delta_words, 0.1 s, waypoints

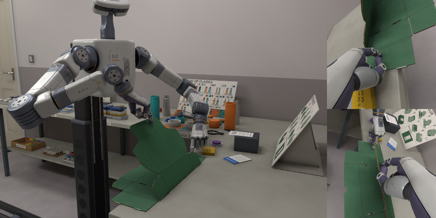R -98 276 1065, -2 100 -2, 89 3 46, 0, tips 33 78 95, 28 108 122, 6 40 64, -10 38 59, -22 37 54. L 153 473 1281, -1 100 -6, 15 6 99, 0, tips 33 -78 94, 29 -110 121, 6 -40 64, -10 -38 59, -22 -37 55. Base. Camera 1280, 0 20 98, 100 0 0

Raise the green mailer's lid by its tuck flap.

R left 23 down 32 away 10 ccw 1 tipleft 1t500500500i501501500m500500500r500499501l501500501 L down 12 away 5 tipaway 3 tipright 1t501499500i499515504m500500500r500500500l500500500 B500500500
